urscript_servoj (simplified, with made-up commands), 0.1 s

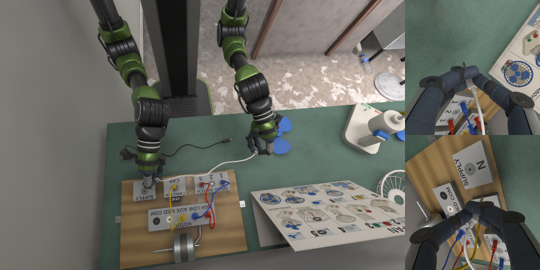R joints -19 9 105 147 62 38, 628 -113 138, 37 -5 -93, -89 27 -37, 0, tips 0 -9 143, 12 0 144, -12 14 147. L joints -2 -3 117 155 57 33, 571 255 124, 38 7 -92, 82 43 37, 0, tips 0 9 144, 12 0 144, -12 -13 147. Torso joints 614. Base. Camera 718 -8 776, -33 10 -94, 13 99 6
right: servoj([-0.3327, 0.1607, 1.8404, 2.5616, 1.0769, 0.6607])
right: rq_move(255)
right: set_thumb([0.000, -0.009, 0.143])
right: set_index([0.012, 0.000, 0.144])
right: set_middle([-0.012, 0.014, 0.147])
left: servoj([-0.0347, -0.0513, 2.0460, 2.7017, 0.9966, 0.5784])
left: rq_move(255)
left: set_thumb([0.000, 0.009, 0.144])
left: set_index([0.012, 0.000, 0.144])
left: set_middle([-0.012, -0.013, 0.147])
set_torso([0.614])
set_base([0.000, 0.000, 0.0000])

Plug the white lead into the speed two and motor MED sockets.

right: servoj([-0.2952, 0.1484, 1.8263, 2.5469, 1.0052, 0.8738])
right: set_thumb([0.000, -0.004, 0.141])
right: set_index([0.012, -0.002, 0.143])
right: set_middle([-0.012, 0.003, 0.142])
left: servoj([-0.0581, -0.0780, 2.0484, 2.6824, 0.9419, 0.8219])
left: set_thumb([0.000, 0.003, 0.142])
left: set_index([0.012, 0.001, 0.143])
left: set_middle([-0.012, 0.000, 0.141])
set_base([0.000, 0.000, 0.0002])
